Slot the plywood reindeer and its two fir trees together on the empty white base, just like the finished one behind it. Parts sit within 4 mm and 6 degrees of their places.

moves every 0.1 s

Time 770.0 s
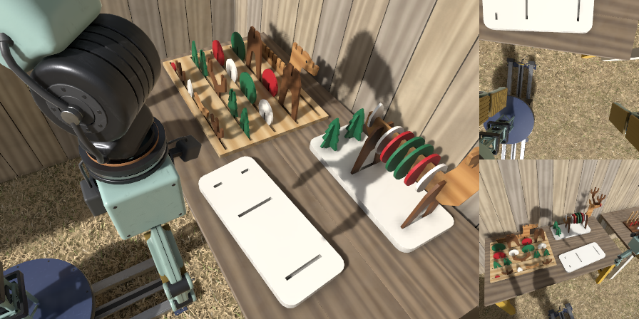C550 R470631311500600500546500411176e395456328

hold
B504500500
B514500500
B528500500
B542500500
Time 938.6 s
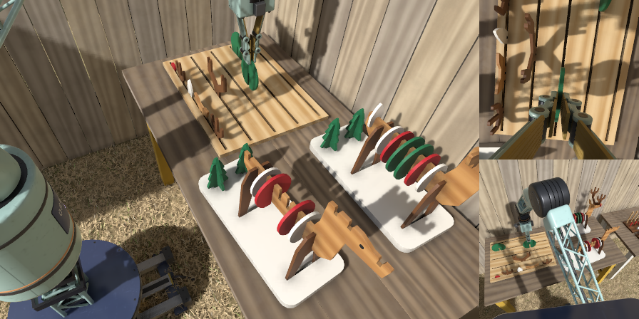C550 R511663503501600501591499541007e440506444

R505468457500510501500
R507472453499512501500
R507477450498513501500
R507479449498514501500
R507482448499515501500
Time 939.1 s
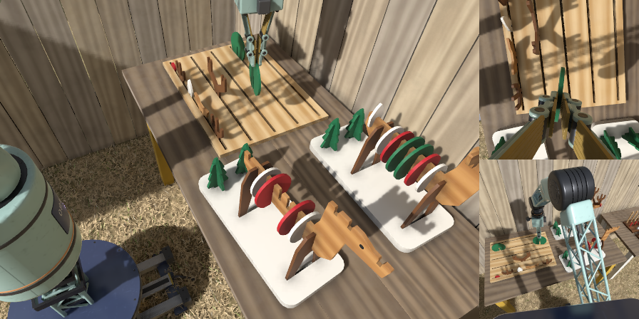C550 R515649478501600502598499519007e437493426

R507483447499516501500
R507483446498516501500
R507483447498516501500
R507483447498517501500
R506484447498517501500
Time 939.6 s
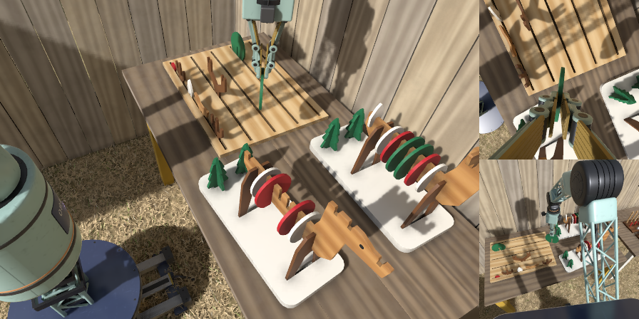C550 R518640450500600502599501489007e434485409

R507483447498517500500
R507483447498517500500
R507483447498518500500
R507483447498518501500
R507484447498517501500
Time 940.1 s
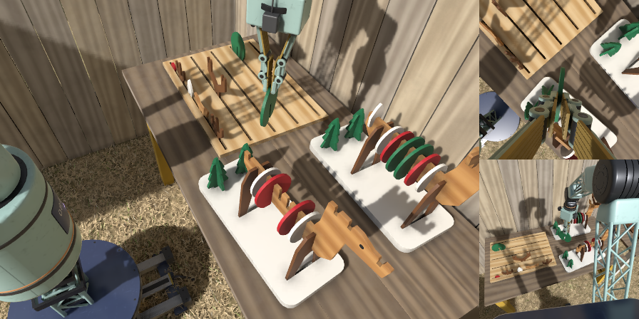C550 R522631422500600502591501459007e431479393

R507483447498517501500
R507483447498517500500
R507483447498516500500
R507484446498516500500
R508485447498515500500
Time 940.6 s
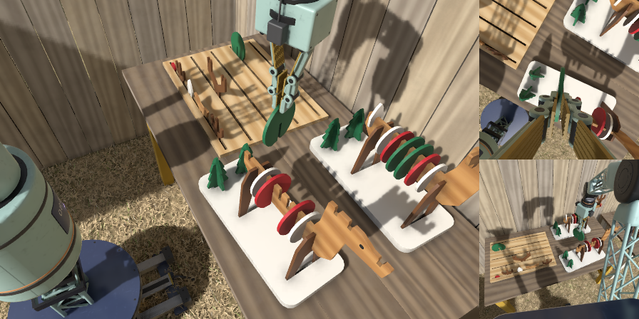C550 R526622395500600502575501434007e427475380

R508487446498515501500
R508488446498515501500
R508494446499514500500
R507500449498512500500
R506509455498508500500
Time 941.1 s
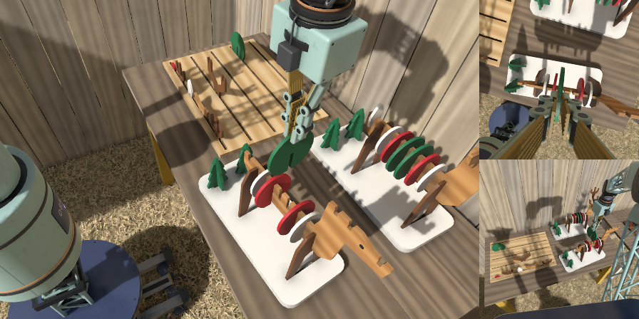C550 R530619367499600502557502418007e428475368

R505516465498505500500
R504523477
R503525487
R501521495
R500514498
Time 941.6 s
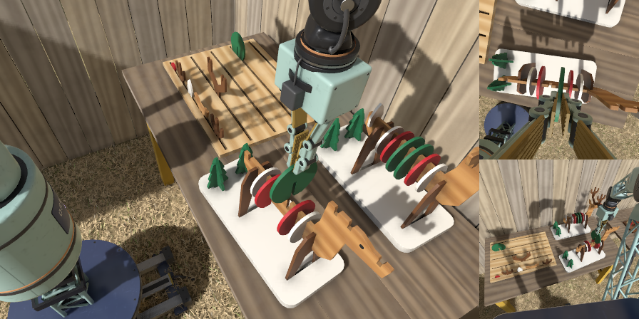C550 R531629359499600501555502416007e434478363

R500507500
hold
hold
hold
R500502500
R500505500
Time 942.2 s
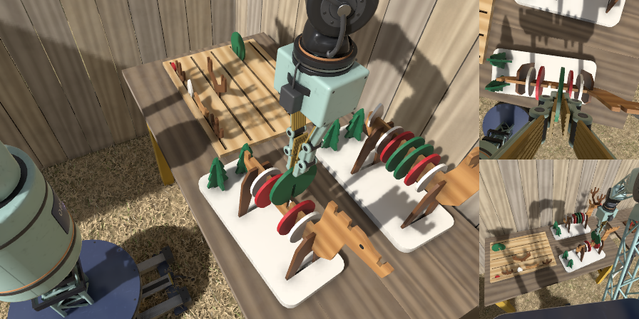C550 R531631359500600501555501416007e435479363

R500509500
R500512500
R501515500
R501518500
R500519500
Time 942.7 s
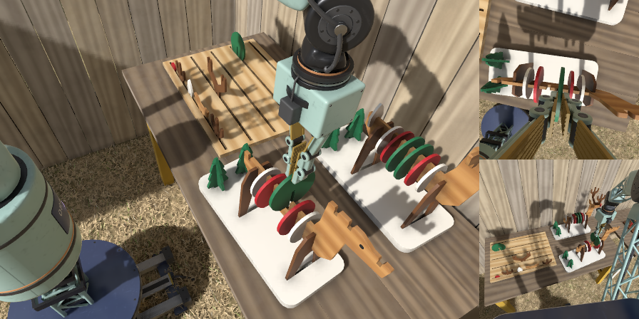C550 R531638359499600501555501416007e439481363

R499520500
R499519500
R500519500
R500519500
R500519500
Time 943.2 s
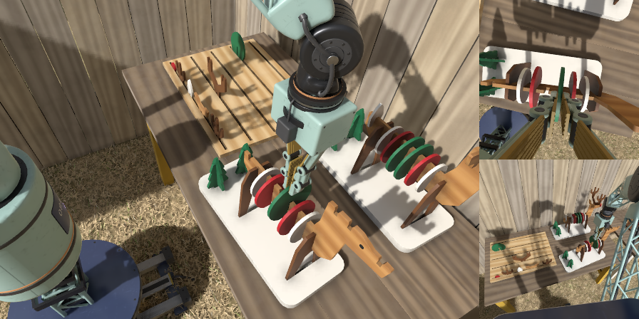C550 R531648359499600501555501416007e444485363

R500517500
R500515500
R500511500
R500508500
hold
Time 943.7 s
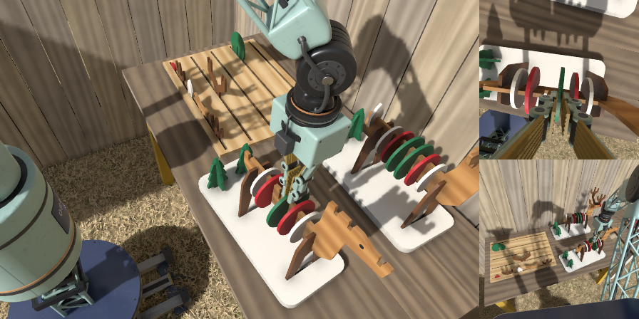C550 R531655359499600501555501416007e448488362

R500501500
hold
hold
R500501500500500500510
R500501500500500500508
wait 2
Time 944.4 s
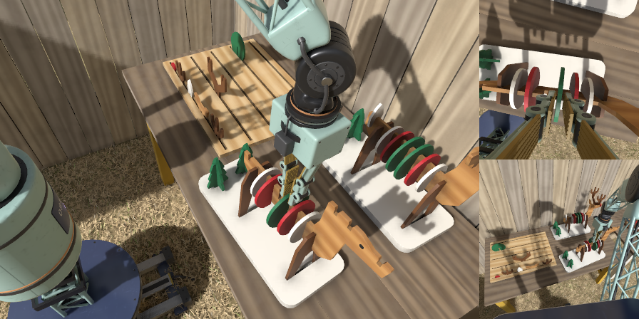C550 R531656359499600501555501416015e448488362

hold
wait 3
R500496500
R500491500
R500486500
R500484500
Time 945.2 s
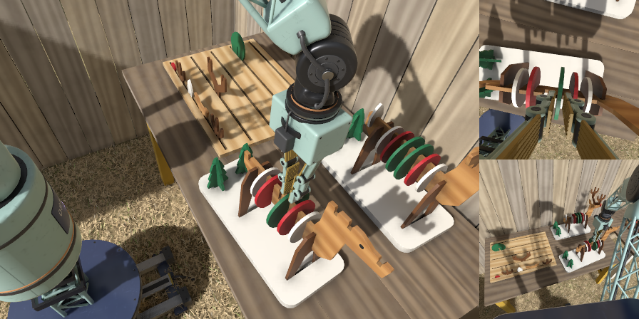C550 R531652359500600501555501416015e446486363

R500479502
R500474506
R498472515500499500500
R497475525500497500500
R495481538500495501500
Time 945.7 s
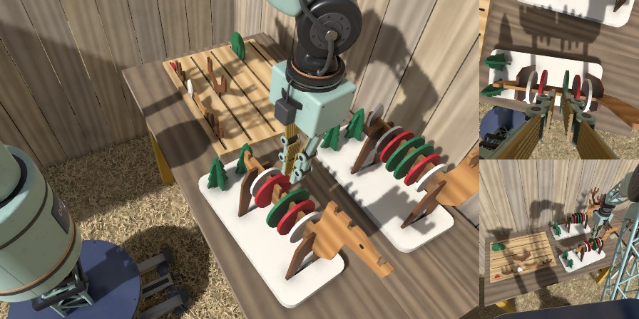C550 R530640364500600501556500417015e438481366

R494488548500493501500
R494496553500491501500
R493500555501490500500
R493504555501490500500
R493506555501490500500
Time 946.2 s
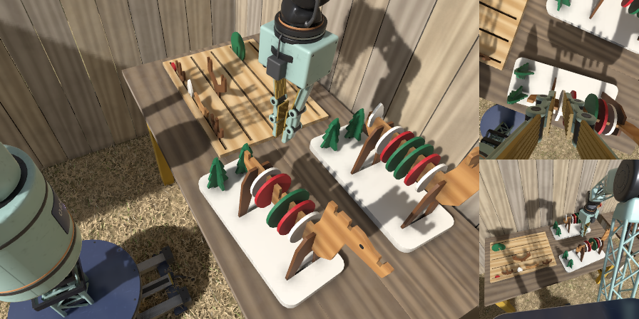C550 R527637388500600499567499426015e435479379

R494508555502490501500
R493508554502490501503
R493508555502489500500
R493508556502489500504
R494508555502489500500
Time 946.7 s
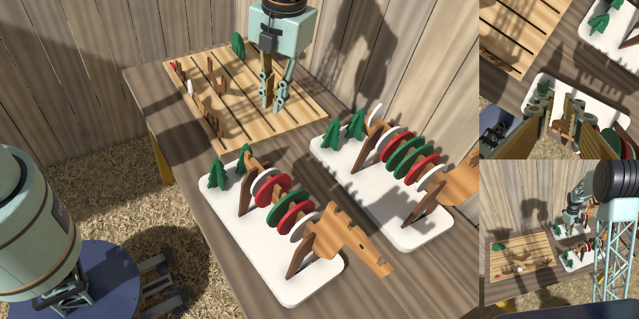C550 R523641420500600499581499441019e436482394

R494508554502489500503
R494508554502488500500
R494508554502488500500
R494508555502488500500
R493507555502488500504
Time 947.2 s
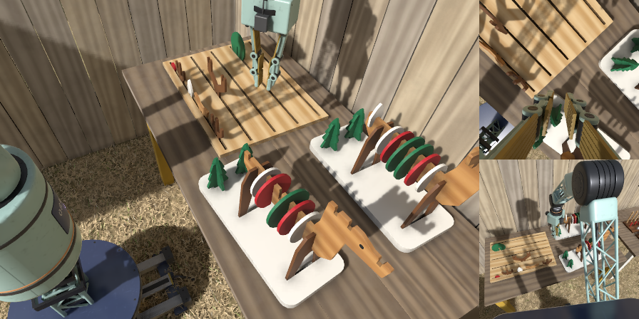C550 R519645449500600499592500460022e437486409

R493508555502488500500
R494508555502488500500
R493508554502488500500
R494508554502488500504
R494508555502488500500
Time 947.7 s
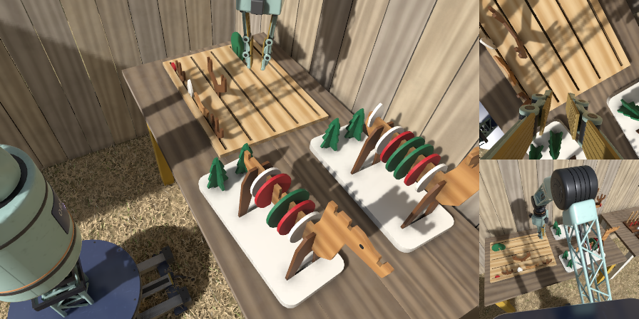C550 R515649478500600499598500481030e437493426

R494508555502488500500
R494508555502489500500
R494508555502489499500
R494508555502488499500
R493508554502488500500
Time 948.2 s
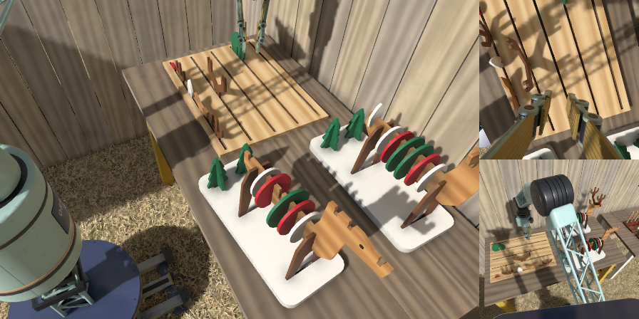C550 R511653506500600499600500502030e437503443

R494508555502489500500
R494509555502489500500
R494508555502489499500
R494508554502490499500
R494508555502490499500
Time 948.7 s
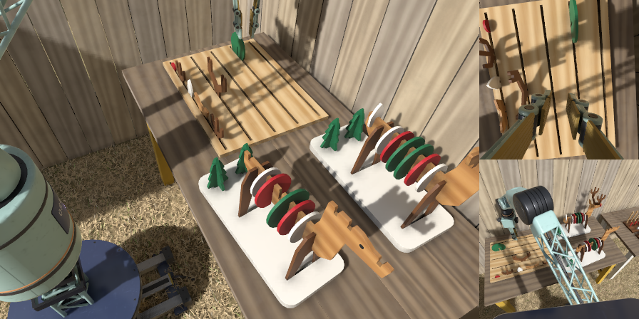C550 R507657535500600499598501522030e437515460

R494508555502490500500
R494509555501490500500
R494511554502491499500
R494514554502491499500
R495518551502492499500
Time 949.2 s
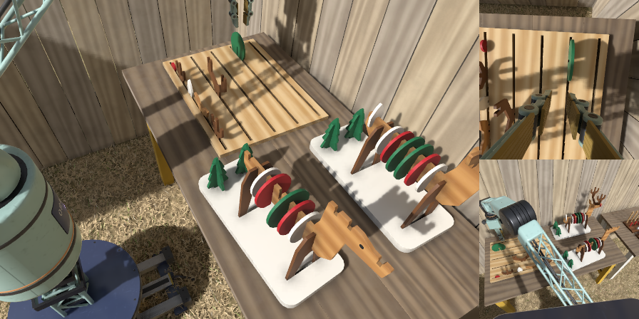C550 R503662564500600498592501539030e436534478

R496523546502494500500
R497527538502496500500
R498528526
R499527516
R501520506
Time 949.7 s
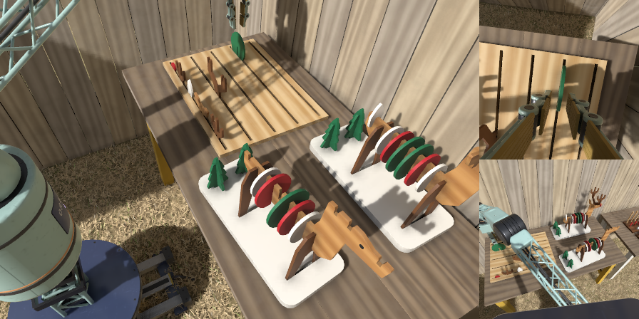C550 R501674581499600498589501545030e437554490

R502514501
hold
hold
R500500500
hold
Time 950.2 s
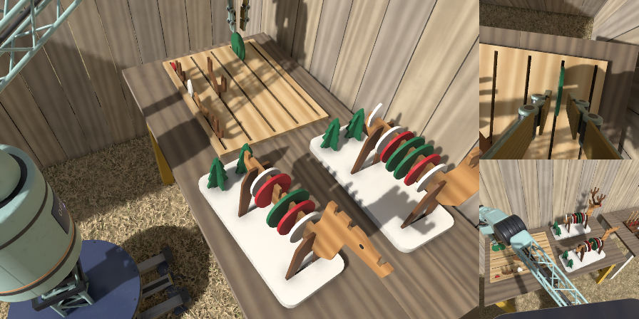C550 R501678582500600500589500545030e437555490

hold
R500503500
R500508500501500499500
R500513500
R500514500
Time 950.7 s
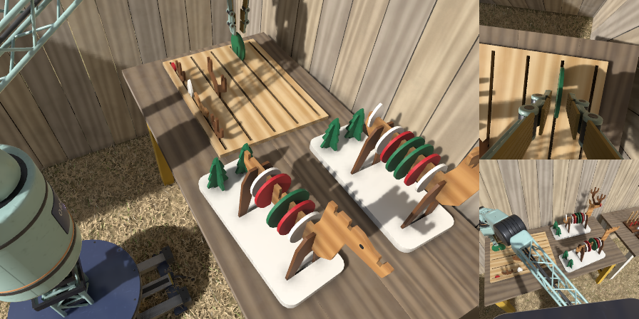C550 R501681582500600500589499545030e437555491

R500512500
R500508500
R500503500
hold
R500501499500500500470
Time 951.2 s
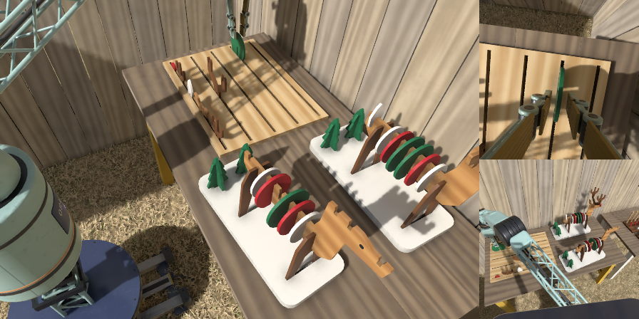C550 R501685582501600501589499545030e438557491

hold
R500500500
hold
hold
hold
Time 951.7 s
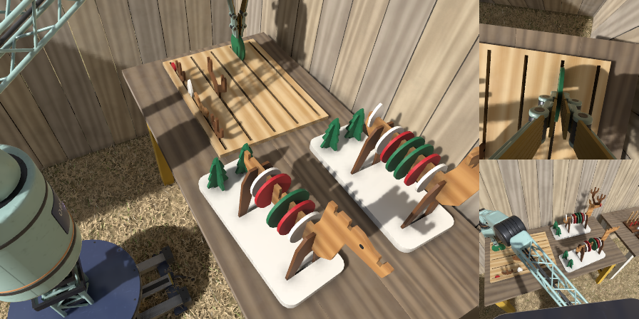C550 R501685582501600501589499545007e438557491

R500499500
R500495500
R500490500
R500486500
R500484500
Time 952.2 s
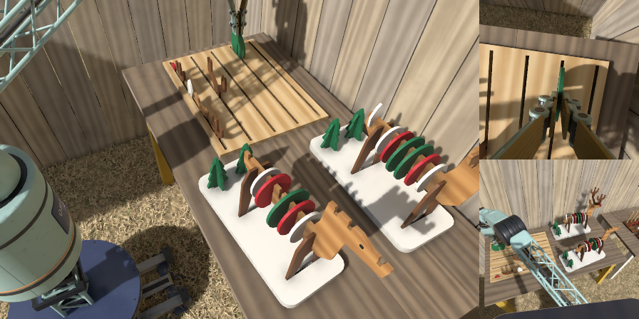C550 R501682582501600501589499545007e437555490

R500487500
R500491500
R500497500
hold
hold
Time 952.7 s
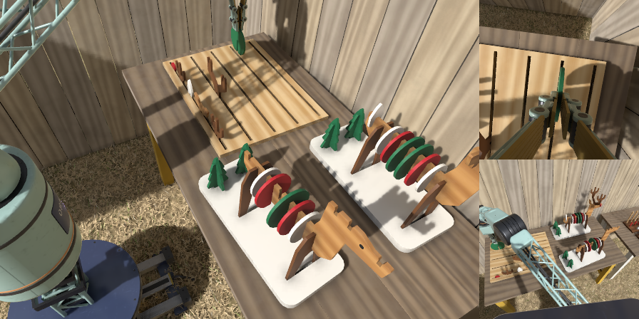C550 R501677582501600501589499545007e437553490

R500500500
R500498500
R500492499
R500484498
R501475492
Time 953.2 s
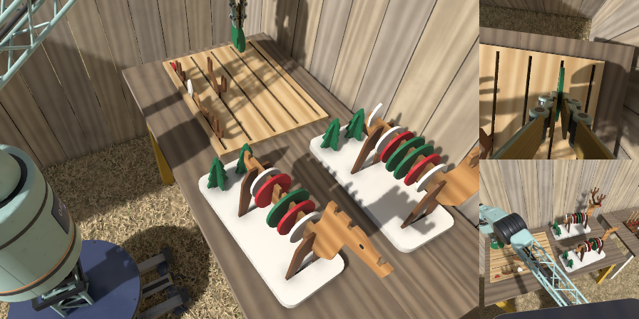C550 R501673581501600501589499545007e436551489

R502470485499501500500
R503466473499503501500
R504468463499506501500
R505472455500507501500
R505477451499508501500
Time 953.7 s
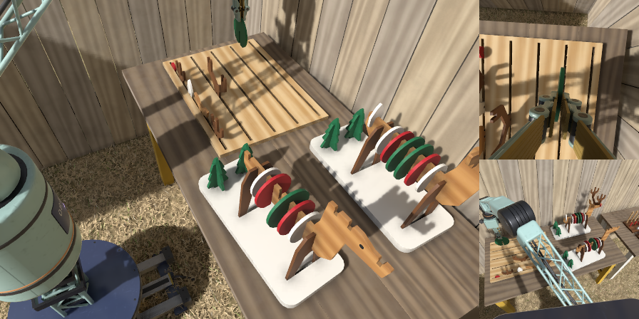C550 R503658564501600502593498537007e435532477

R505482447498509501500
R505485446498510501500
R506487446498510501500
R506488446498511501500
R506489445498511501500
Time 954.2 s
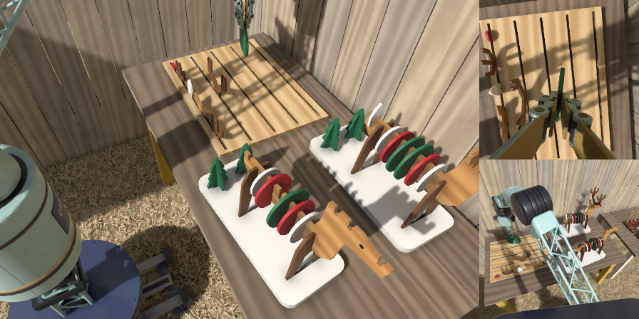C550 R506650535501600502598499519007e435512459

R506489445498511501500
R506489446498511501500
R506488446498511501500
R506488446498512501500
R507489446498512501500
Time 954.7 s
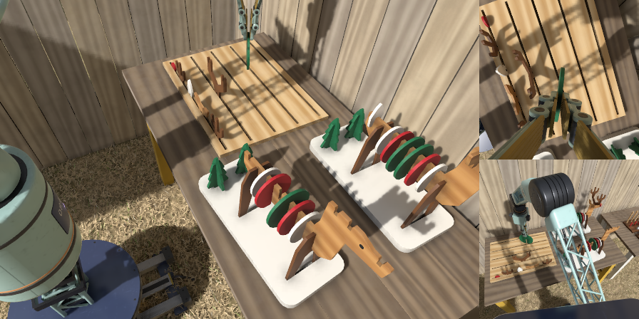C550 R510644507501600502600499498007e434499441

R507489445498512501500
R507488446498512500500
R506488446498512500500
R506489446498512500500
R507489445498512501500
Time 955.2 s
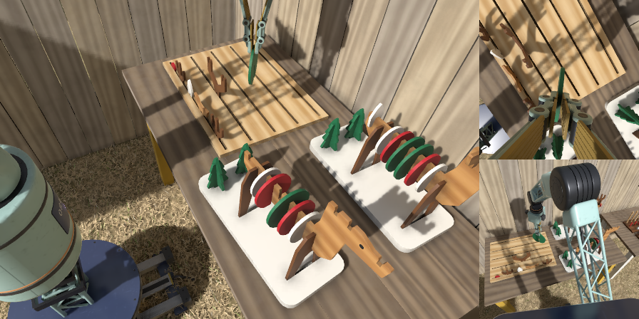C550 R513639478501600502597499476007e432488424

R507489446499512501500
R507489445499512501500
R507489445498512500500
R507488446498512500500
R506488446498512501500
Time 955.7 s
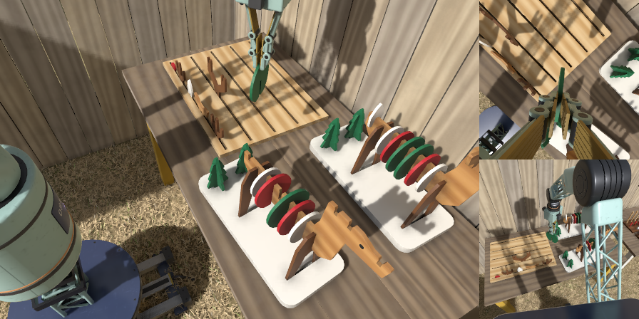C550 R517633450501600502590500456007e429481407

R506488446498512501500
R506489446498512500500
R507489446498512500500
R507489445498511500500
R507490445498511500500
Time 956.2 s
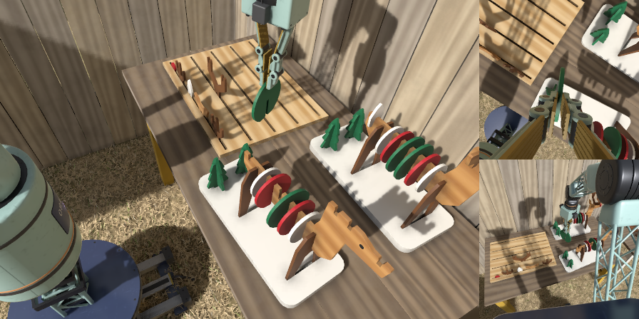C550 R520627421500600502578501438007e426476392

R507489445498511500500
R507488446498511500500
R507489446498510501500
R507489446498510501500
R508490445498510500500
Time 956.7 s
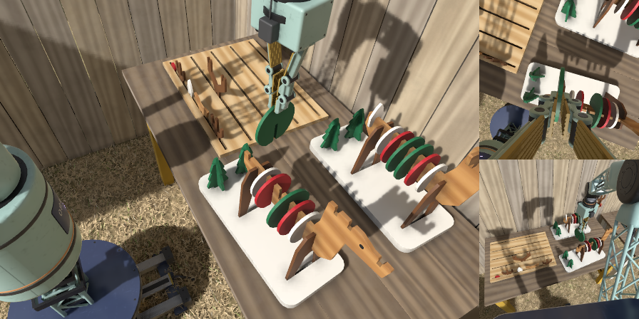C550 R523622395500600502566501425007e424474379

R507494445498510500500
R506498446498509500500
R506505452498506500500
R506512459498504500500
R505519472
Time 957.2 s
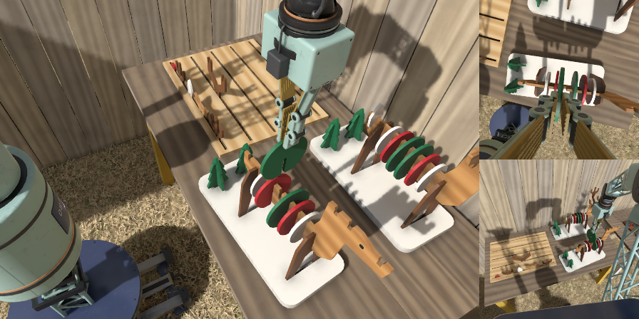C550 R526623368500600502555502416007e426474368

R503522483
R501519492
R501514497
R501506500
hold
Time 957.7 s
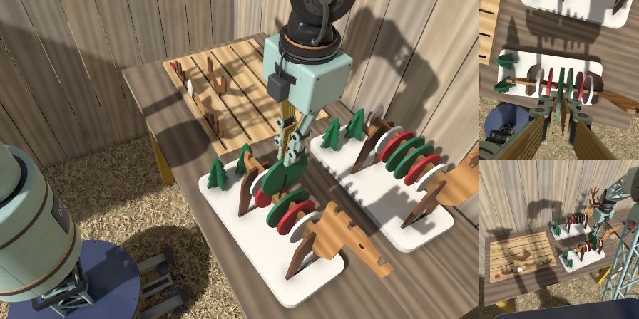C550 R527630365500600500555500417007e431477366

hold
R500503500
R500506500
R501510500
R500512500
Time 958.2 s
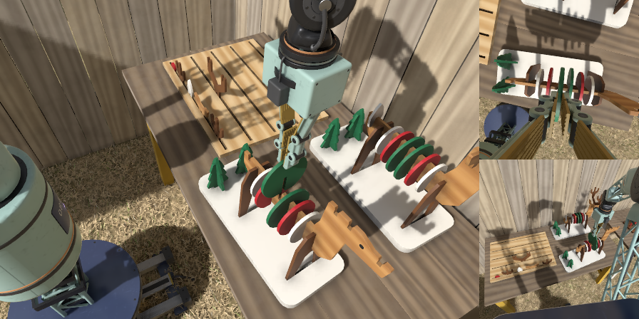C550 R527633365500600500555500417007e432477366

R500515500
R500517500
R500519500
R501519500
R500519500
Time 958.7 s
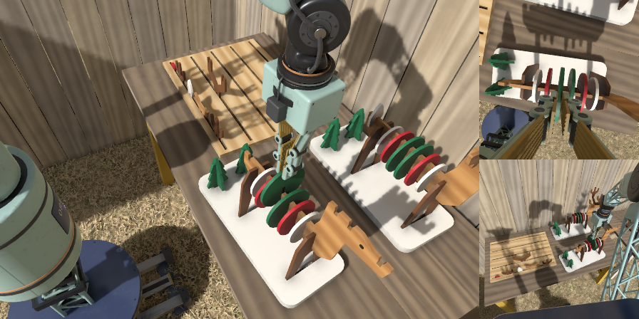C550 R527643365500600500555500417007e437480366

R500520500
R500520500
R500518500
R500517500
R500516500
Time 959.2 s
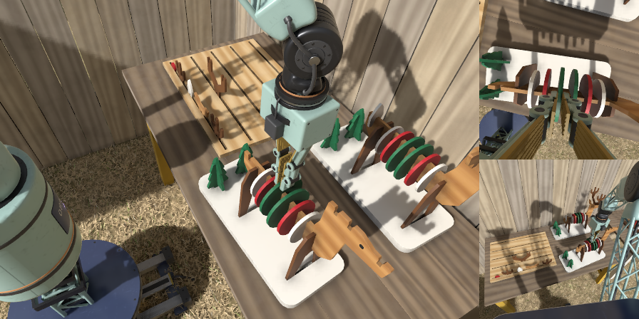C550 R527653365500600500555500417007e443484366

R500512500
R499507500
R500503500
R500501500
hold
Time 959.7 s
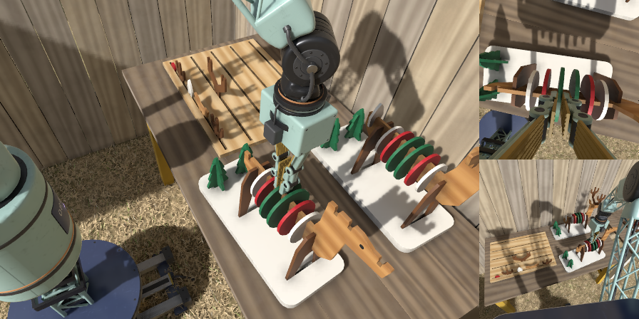C550 R527655365500600500555500417007e445485366

hold
R500501500500500500510
R500501500500500500508
hold
hold
hold
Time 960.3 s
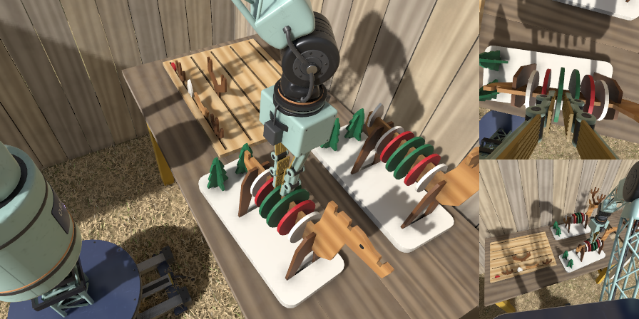C550 R527656365500600500555500417015e445486366

hold
hold
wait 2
R500496500
R500492500
R500487500
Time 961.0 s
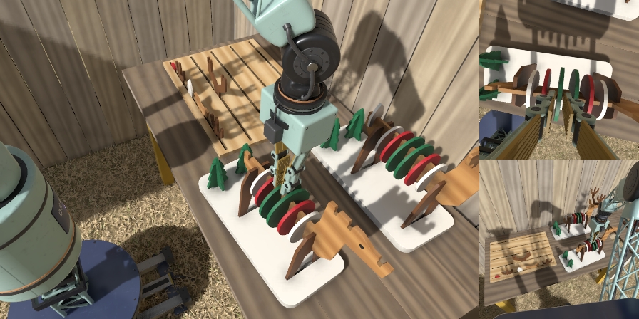C550 R527654365500600500555500417015e444485366

R500484500
R499478502
R497474505
R494474514500498500500
R490477523500496500500
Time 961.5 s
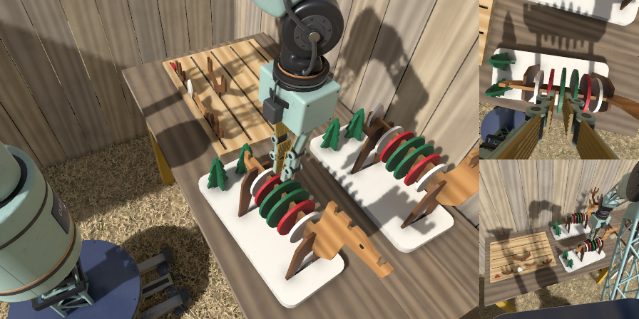C550 R526642367501600500556500417015e436480367

R484485534500493501500
R480492542500490501500
R478501548500488501500
R477505550501487501500
R477510550501486501500
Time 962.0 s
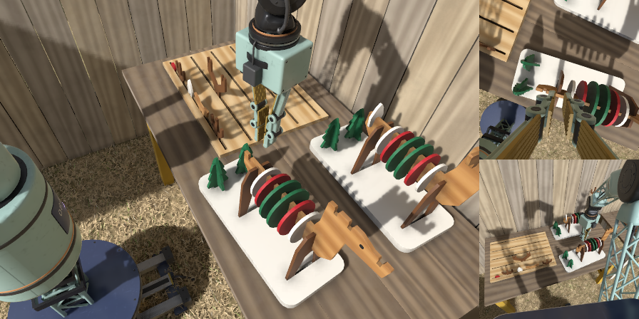C550 R517639387501600499568499427015e428475378

R477512550501485501503
R477514550501485501500
R477514549502485501506
R476513550502485501500
R477513550502484501504
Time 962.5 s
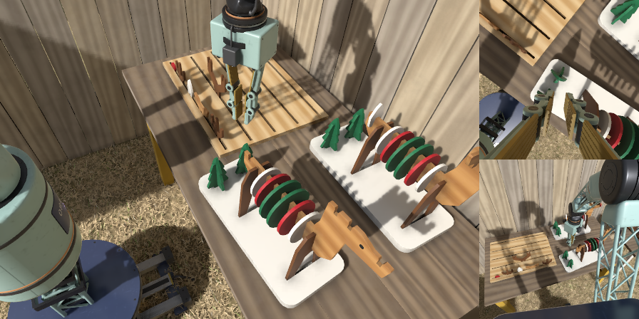C550 R504645412501600498585498448021e425475391

R477514550502484501500
R477514550502484501503
R477513550502483501500
R476513550502483501500
R477514549502484501500
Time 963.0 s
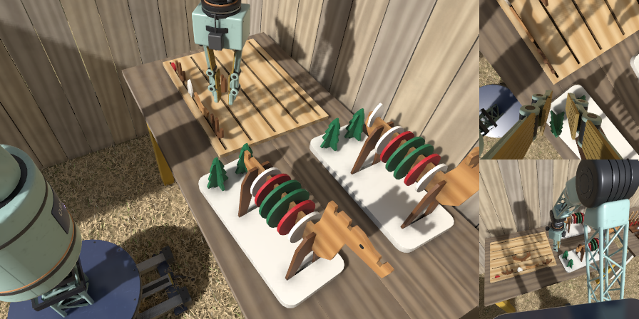C550 R490653441501600498598499478028e423478406

R477514550502484501500
R477514551502484501500
R477513550502484501500
R477513550502484501500
R477514550502484501503
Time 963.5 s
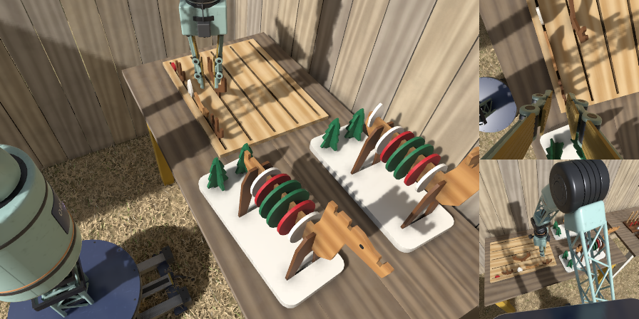C550 R478660467501600498600499507028e420482423

R477514551503485501500
R477514551503485501503
R477514550502486501500
R477516550502487501500
R478519549502488501500
